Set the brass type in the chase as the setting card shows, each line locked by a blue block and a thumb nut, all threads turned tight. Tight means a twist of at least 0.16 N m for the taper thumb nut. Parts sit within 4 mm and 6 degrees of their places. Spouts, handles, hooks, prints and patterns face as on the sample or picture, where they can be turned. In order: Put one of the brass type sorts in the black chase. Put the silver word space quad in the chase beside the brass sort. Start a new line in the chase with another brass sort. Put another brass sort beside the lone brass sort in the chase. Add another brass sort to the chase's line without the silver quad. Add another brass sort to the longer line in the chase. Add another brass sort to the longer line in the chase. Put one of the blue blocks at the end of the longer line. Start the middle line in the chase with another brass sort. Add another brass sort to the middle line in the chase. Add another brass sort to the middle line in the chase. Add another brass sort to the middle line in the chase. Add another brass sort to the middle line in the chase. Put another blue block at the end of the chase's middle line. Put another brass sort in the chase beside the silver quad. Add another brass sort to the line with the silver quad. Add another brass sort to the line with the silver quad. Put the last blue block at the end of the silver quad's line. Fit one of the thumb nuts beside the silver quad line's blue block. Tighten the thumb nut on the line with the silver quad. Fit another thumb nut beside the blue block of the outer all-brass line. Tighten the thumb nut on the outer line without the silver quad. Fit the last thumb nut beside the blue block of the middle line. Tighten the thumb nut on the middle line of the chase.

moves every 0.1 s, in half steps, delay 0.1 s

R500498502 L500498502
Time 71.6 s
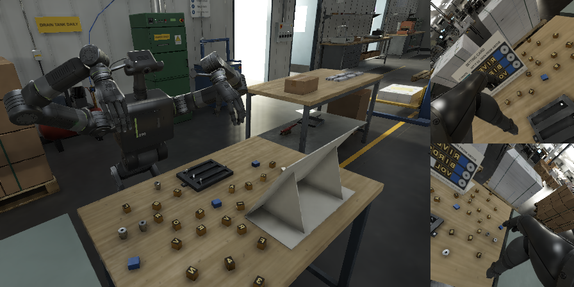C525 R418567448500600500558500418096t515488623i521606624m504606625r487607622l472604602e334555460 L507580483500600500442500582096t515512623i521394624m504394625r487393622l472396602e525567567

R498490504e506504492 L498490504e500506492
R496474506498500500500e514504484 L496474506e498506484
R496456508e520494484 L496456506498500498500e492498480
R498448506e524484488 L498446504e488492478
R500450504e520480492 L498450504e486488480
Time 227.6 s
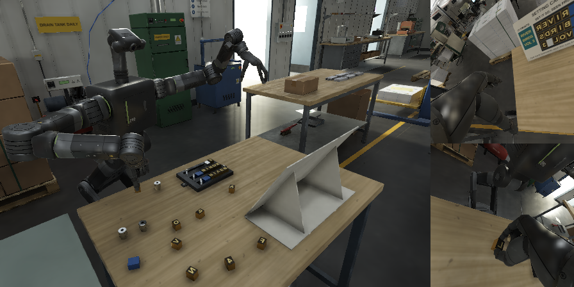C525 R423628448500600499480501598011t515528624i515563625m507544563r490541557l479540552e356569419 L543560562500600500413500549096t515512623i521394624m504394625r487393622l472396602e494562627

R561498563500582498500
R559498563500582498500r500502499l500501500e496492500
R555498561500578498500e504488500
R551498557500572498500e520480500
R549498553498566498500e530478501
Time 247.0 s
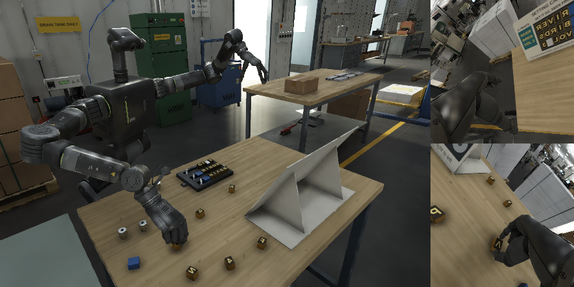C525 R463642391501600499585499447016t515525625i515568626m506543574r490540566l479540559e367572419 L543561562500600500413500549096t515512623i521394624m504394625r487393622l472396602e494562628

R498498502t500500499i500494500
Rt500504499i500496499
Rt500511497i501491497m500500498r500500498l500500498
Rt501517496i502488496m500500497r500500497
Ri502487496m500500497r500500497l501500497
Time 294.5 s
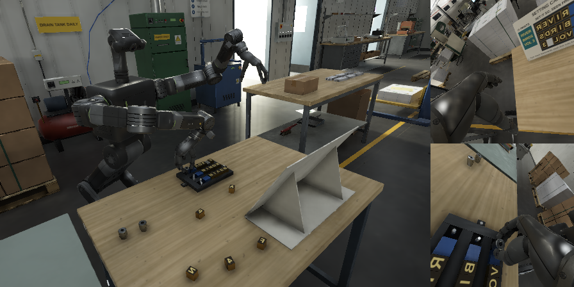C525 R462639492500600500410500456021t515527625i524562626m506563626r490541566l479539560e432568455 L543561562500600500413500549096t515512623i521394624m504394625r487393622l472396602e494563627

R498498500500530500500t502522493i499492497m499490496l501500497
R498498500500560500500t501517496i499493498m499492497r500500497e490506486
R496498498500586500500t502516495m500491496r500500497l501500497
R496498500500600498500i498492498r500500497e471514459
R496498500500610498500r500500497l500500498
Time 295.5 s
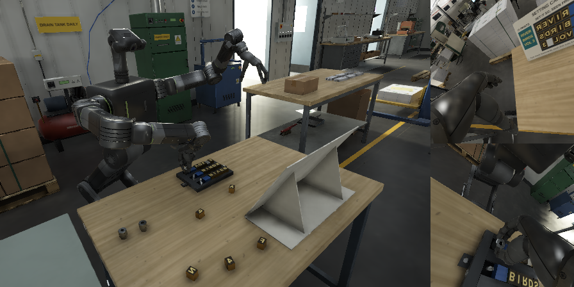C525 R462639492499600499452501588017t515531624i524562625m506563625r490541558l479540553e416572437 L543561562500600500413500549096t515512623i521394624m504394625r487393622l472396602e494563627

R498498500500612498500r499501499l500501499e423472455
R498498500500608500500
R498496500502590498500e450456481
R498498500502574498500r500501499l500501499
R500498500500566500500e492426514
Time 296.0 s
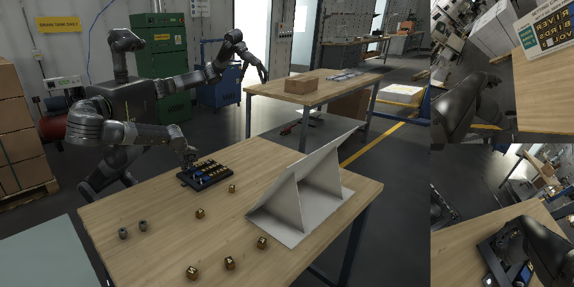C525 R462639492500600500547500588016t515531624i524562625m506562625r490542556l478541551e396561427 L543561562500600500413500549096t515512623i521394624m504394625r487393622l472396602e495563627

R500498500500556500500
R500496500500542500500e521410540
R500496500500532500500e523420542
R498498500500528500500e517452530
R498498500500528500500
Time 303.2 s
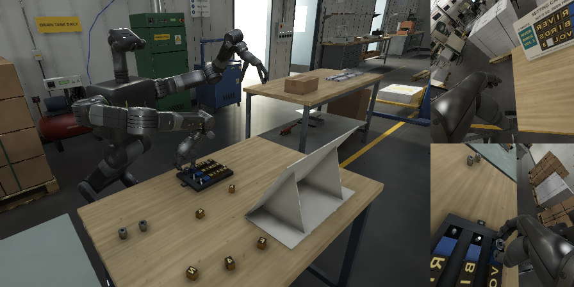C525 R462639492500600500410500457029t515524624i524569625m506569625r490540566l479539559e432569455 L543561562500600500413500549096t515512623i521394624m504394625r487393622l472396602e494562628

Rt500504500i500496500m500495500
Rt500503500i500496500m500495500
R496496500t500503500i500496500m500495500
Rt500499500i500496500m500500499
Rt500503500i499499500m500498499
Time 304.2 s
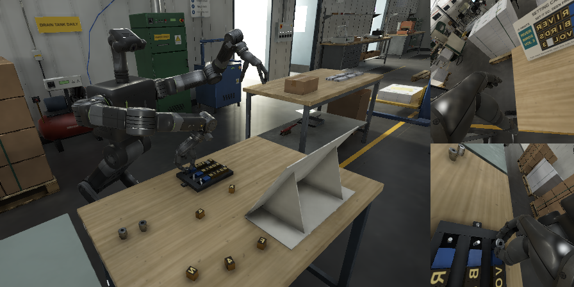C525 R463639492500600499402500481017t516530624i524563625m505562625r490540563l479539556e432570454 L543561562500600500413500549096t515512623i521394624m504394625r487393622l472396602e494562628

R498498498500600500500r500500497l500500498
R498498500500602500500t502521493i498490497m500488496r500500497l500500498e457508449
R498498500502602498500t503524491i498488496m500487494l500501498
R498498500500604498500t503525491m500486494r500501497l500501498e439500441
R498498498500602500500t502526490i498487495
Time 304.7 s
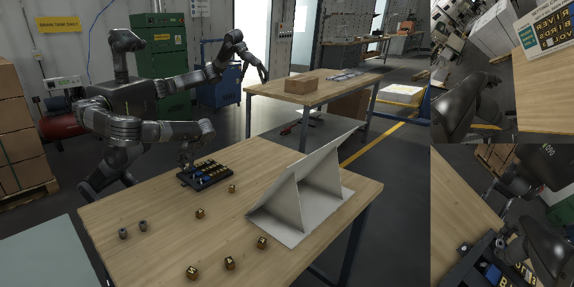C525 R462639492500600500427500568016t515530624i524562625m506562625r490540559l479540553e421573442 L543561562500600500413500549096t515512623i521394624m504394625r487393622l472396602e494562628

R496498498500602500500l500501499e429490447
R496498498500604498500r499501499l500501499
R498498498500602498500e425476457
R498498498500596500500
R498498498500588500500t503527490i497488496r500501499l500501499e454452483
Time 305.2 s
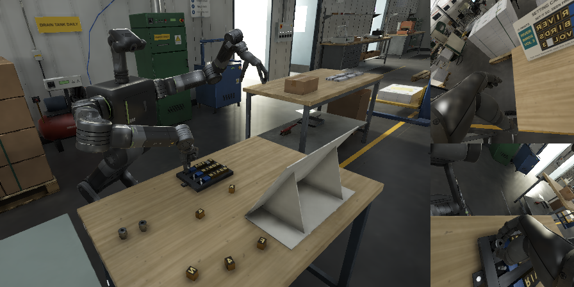C525 R462639492499600500521501598016t515530624i525561625m507562625r490542557l478541551e400568427 L543561562500600500413500549096t515512623i521394624m504394625r487393622l472396602e494562628

R498498500500578498500
R498498500500558498500
R498498500500542500500e504440516
R498498500500536500500
R498498500498536500500
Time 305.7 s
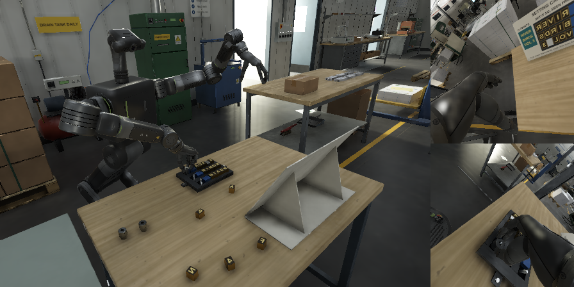C525 R462639492500600500565500576016t515530624i524562625m507562625r490542556l478542550e396555428 L543561562500600500413500549096t515512623i521394624m504394625r487393622l472396602e494562628

R498498500498536502500e512458520
R496500502500542502500e490520488
R496500500500552500500e477576464
R498498500500560500500t505527490r500501500e479596464
R498498498500568500500e494598478 Le500502498
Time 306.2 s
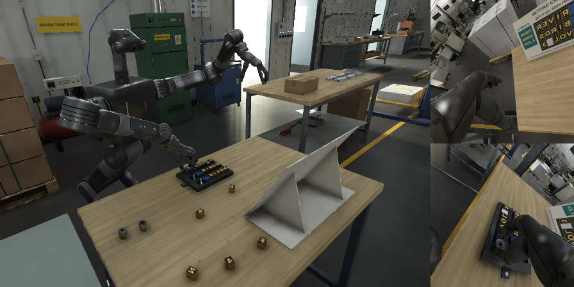C525 R462639492499600500589501545016t514530624i524561625m507562625r490542556l478542550e396554428 L543561562500600500413500549096t515512623i521394624m504394625r487393622l472396602e494563627

R498500498500584500500
R498498500500594500500
R498498500498586498500
R498498500498568498500
R498498500500536500500
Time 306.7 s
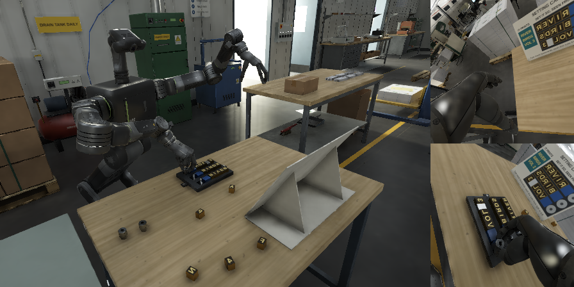C525 R462639492501600500595500469016t516530624i524561625m507562625r490543556l478542550e405572430 L543561562500600500413500549096t515512623i521394624m504394625r487393622l472396602e495563627

R498498500500512502500
hold
hold
R498498500500512500500
R498498500500524500500
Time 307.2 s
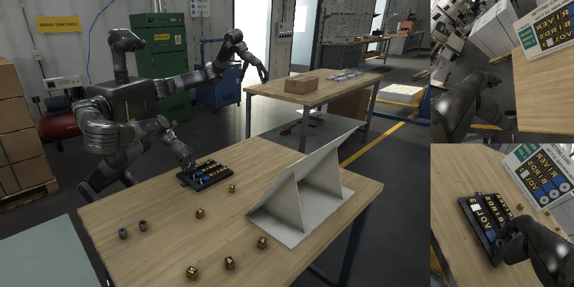C525 R462639492500600500593500463016t516530624i524562625m507562625r490543556l478542550e407572431 L543561562500600500413500549096t515512623i521394624m504394625r487393622l472396602e495563627

R498498500500530500500e528502519
R498498500500530500500
R498498498500530500500
R498498498500530500500
R498498498498530500500
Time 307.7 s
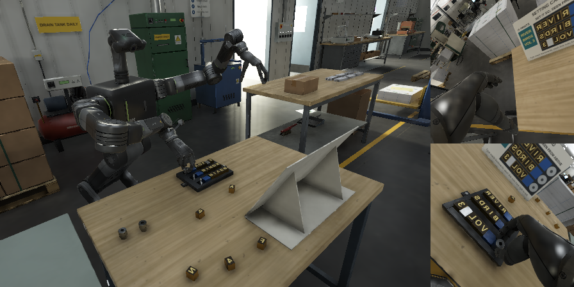C525 R462639492500600501580500440016t514530624i524561625m507562626r490543556l478542550e413574435 L543561562500600500413500549096t515512623i521394624m504394625r487393622l472396602e495563627

R498498498498530500500
R498498498500530502500t508527489
R498498498500530500500e520506516
R498498498500524500500e518498516
R496498498500514500500
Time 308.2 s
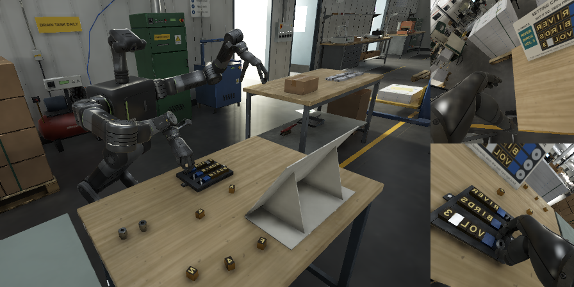C525 R463639492500600500561500421016t512530624i524560625m507563626r490543556l478542550e419576439 L543561562500600500413500549096t515512623i521394624m504394625r487393622l472396602e495563627

R496498498500510500500t510528489m498485493e510488510
R496498498500512500500e510484508
R498498498500512500500
R498498498500510500500t511528489m500486494e508492508
R498498498500510500500e508490508
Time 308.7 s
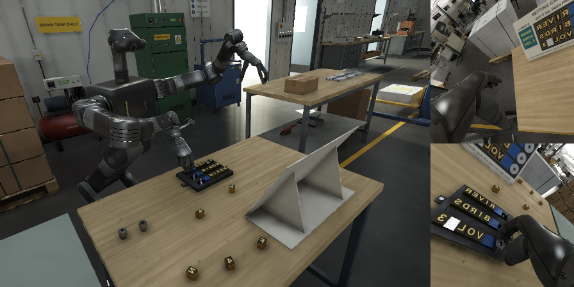C525 R462639492500600500553500415016t512530624i525561625m505561625r490543556l478542550e421574442 L543561562500600500413500549096t515512623i521394624m504394625r487393622l472396602e495563627

R498498498500510500500e508490508
R498498500500510500500e508490506
R498498500500510500500e508490508
R498498500500512500500e508492508
R498498498500512500500e508490508
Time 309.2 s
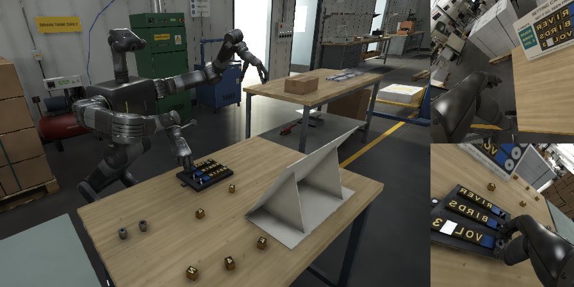C525 R462639492500600500544500410016t515530624i525561625m506562625r490543556l478542550e424571444 L543561562500600500413500549096t515512623i521394624m504394625r487393622l472396602e494563627

R498498498500518500500e512484512
R498498498500524500500e516478520
R498498498500518500500t510528489i497488495
hold
hold
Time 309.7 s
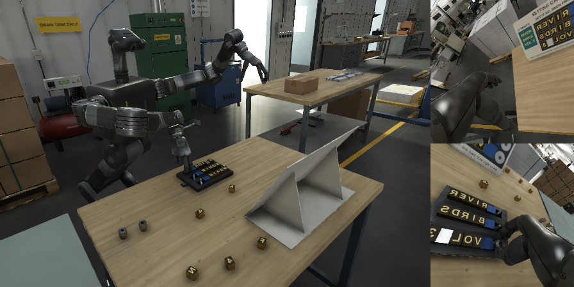C525 R463639492500600500532500405016t514530624i524560625m507562626r490543556l478542550e426568447 L543561562500600500413500549096t515512623i521394624m504394625r487393622l472396602e495563627

hold
Rt505515496i498494498m499493497e502490504
R498496498t499500500i500500501m500499500
Rt500499500i500501500m500501500e502488504
Rt500499500i500501500m500502500
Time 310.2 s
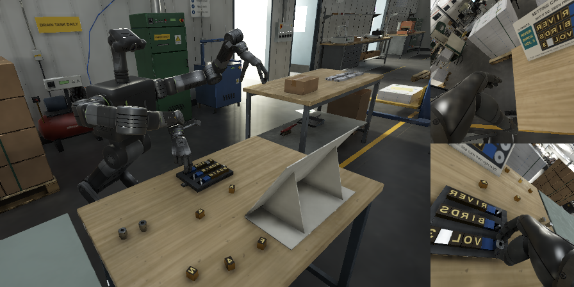C525 R463639492500600500532500405019t513528624i524561625m506562626r490543556l478542550e426566448 L543561562500600500413500549096t515512623i521394624m504394625r487393622l472396602e494563627

Rt501499499i500502499m500502499
R496496500t501499500i500503500m500503500
R496486500t501493500i500509500m500509500r500498503l500498503e500482504
R496474498t501492500i500510500m500509500r500497504l500499503e496468502
R494458490500492500500t501495500r500498507l501498505
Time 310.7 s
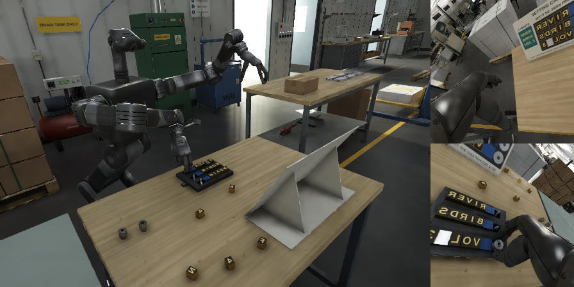C525 R462636492500600500532500405034t514521624i524570625m506571626r490541559l478541553e426562448 L543561562500600500413500549096t515512623i521394624m504394625r487393622l472396602e494563627

R488450474502482500500l501499503
R479456450502466500500i499501501r500500504l501498503
R471470427500452500500l501499503
R464484405500438500500r500500502
R460494391500428500500r500500502l500500502
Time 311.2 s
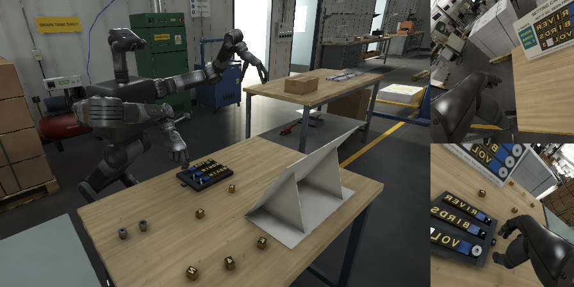C525 R458628480500600500558501419039t515520624i524573626m506574625r490540564l479539558e411555436 L543561562500600500413500549096t515512623i521394624m504394625r487393622l472396602e494563627

R458498393500428500500
R460498397500430500500
R464498407500436500500
R467498417500442500500
R469498421498446500500
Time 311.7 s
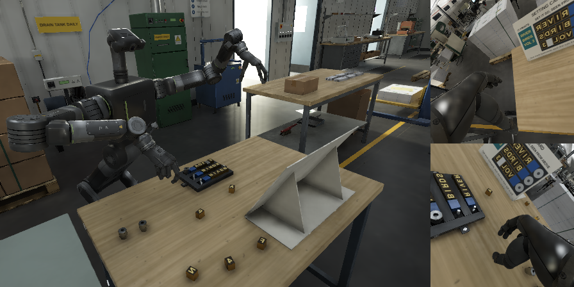C525 R447627450499600501596502474039t515520624i523573626m506574625r490540566l479539559e355564420 L543561562500600500413500549096t515512623i521394624m504394625r487393622l472396602e494563627

R471498423498446498500
R471498423500448498500
R471498425500448500500
R471498425498446500500
R471502423498446500500
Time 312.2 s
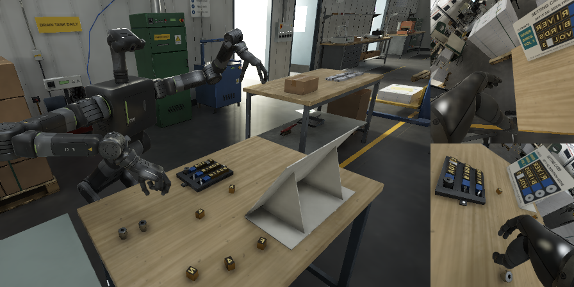C525 R440627432499600500599501516039t515520624i523573626m506574625r490540566l479539559e340570423 L543561562500600500413500549096t515512623i521394624m504394625r487393622l472396602e494563627

R471504423500444500500
R473518430500446500500
R477530438500454498500
R483536458500468500500
R490530478498482500500
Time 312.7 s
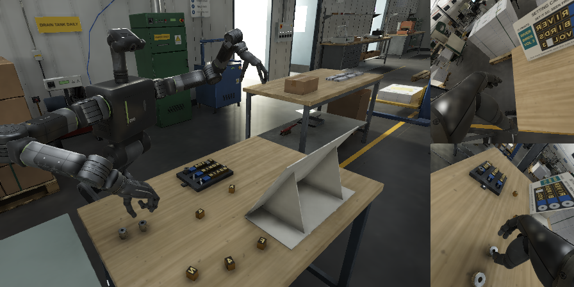C525 R433633412500600501582500558039t515520624i523573626m506574625r490540566l479539559e344571422 L543561562500600500413500549096t515512623i521394624m504394625r487393622l472396602e494563627

R496516494498492500500
R498502500
hold
hold
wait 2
R500496504
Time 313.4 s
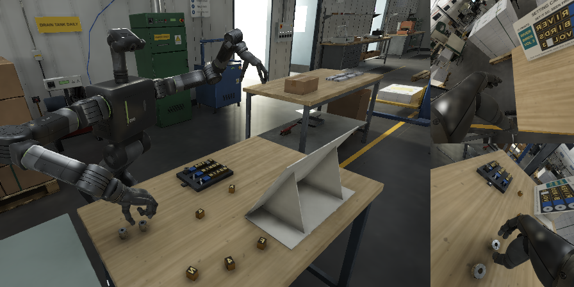C525 R433636411500600500578500562039t515520624i523573626m506574625r490540566l479539559e346571421 L543561562500600500413500549096t515512623i521394624m504394625r487393622l472396602e494563627

hold
hold
hold
R500512502t500505500i500494500m500495500
R500524502
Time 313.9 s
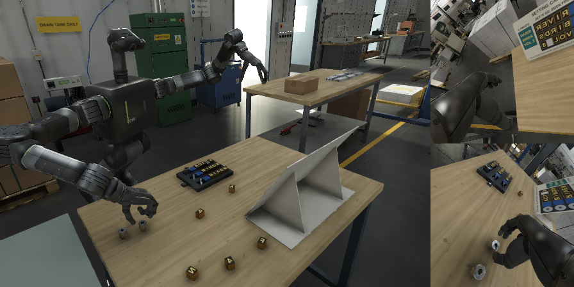C525 R433636411500600500578500562038t515520624i523573626m506574625r490540566l479539559e346571421 L543561562500600500413500549096t515512623i521394624m504394625r487393622l472396602e494563627

R500528502i500494500m500495500
R498522502t500504500i500494500m500495500
R498512502500498498500t500504500i500494500m500495500
Rt500504500i500493500m500495500
Rt500504500i500499499m500495500
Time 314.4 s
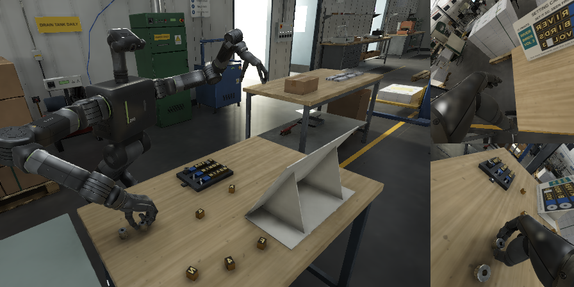C525 R433642411500600500578500563022t515527624i524563626m506565625r490540566l479539559e347573421 L543561562500600500413500549096t515512623i521394624m504394625r487393622l472396602e494563627

Rt500499500m500495500
Rm500494500
Rt500506499i500495500m500498499
Rt501512497i499493499m500497498r500500497l500501498
Rt500510498i499495499m500500498l501500497
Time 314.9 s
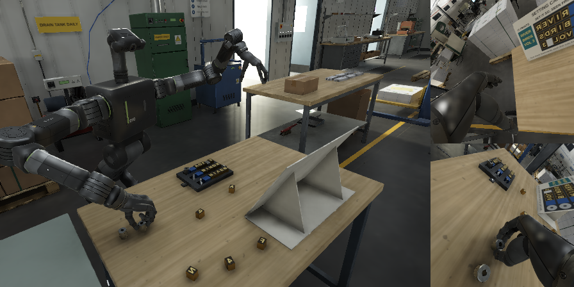C525 R433642411500600500578500563019t515527625i524561626m506561626r490540566l479539559e347573421 L543561562500600500413500549096t515512623i521394624m504394625r487393622l472396602e494563627

R498496502t501510497i499495498m500497498r500500497l501501497
R500484502t501511497i499494498m500496498r500500497l501501498
R500470504r500500497l500500498
R506454510500494500500t502510498r500500497l500500498
R512442520500484500500r500500497l500500498
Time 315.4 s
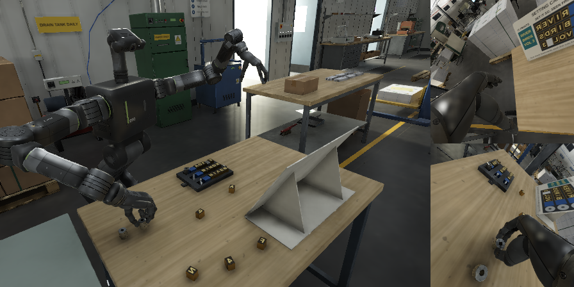C525 R433638411500600500578500563018t514528624i524561625m507562625r490540561l479540555e347572421 L543561562500600500413500549096t515512623i521394624m504394625r487393622l472396602e494563627

R525438538500468500500t502511497i499493498m499495498l500501498
R539446555500452500500t502513497i499492498m499494498r500501497l500501498
R553462571500436500500t502514496e588476492
R561480581500426500500i498491497l500501499
R564490587500422500500r499501499l500501499
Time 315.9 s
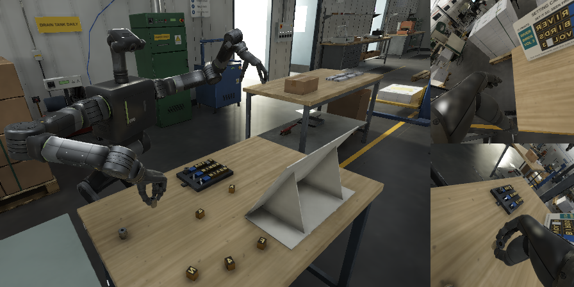C525 R443626424501600500545500589017t515529624i524561626m506561625r490541557l479541552e359568419 L543561562500600500413500549096t515512623i521394624m504394625r487393622l472396602e495563627

R562496589500422500500
R562496589500422500500e628490526
R562496589500420500500r500502499e633494538
R562496589500422500500e635496552
R562500587500422500500e629502564
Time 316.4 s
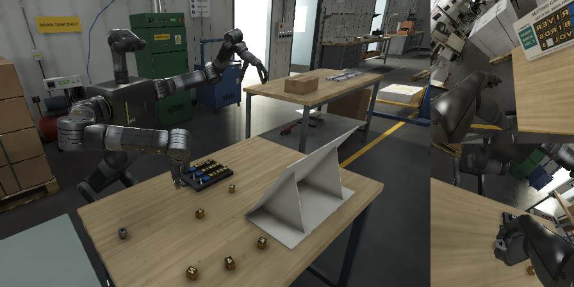C525 R461625448500600500472500596017t515529624i524561626m506561625r490543556l478542551e392566424 L543561562500600500413500549096t515512623i521394624m504394625r487393622l472396602e495563627

R562496585500424500500e621504576
R557502583500426500500e613508584
R549506569500438498500e591506580
R537514553498452498500
R521522532498468500500
